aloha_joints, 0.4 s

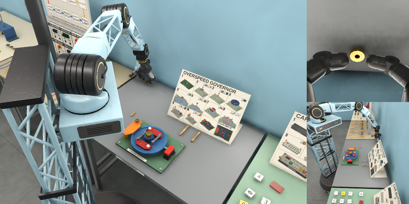R joints -71 87 -10 57 10 28 -66, 425 767 18, 14 10 -98, -63 77 -1, 27, tips 0 -26 158, 30 125 157, 0 24 160, -30 125 157. Torso joints 812. Base. Camera 132 -741 1151, 17 73 -66, 97 -22 0
[-1.244, 1.520, -0.179, 1.001, 0.173, 0.482, -1.158, 0.18, 0.000, -0.026, 0.158, 0.030, 0.125, 0.157, 0.000, 0.024, 0.160, -0.030, 0.125, 0.157, 0.812, 0.000, 0.000, 0.000]

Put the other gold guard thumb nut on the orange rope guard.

[-1.242, 1.529, -0.177, 0.995, 0.172, 0.474, -1.158, 0.18, 0.000, -0.026, 0.158, 0.030, 0.125, 0.157, 0.000, 0.024, 0.160, -0.030, 0.125, 0.158, 0.812, 0.000, 0.000, 0.000]
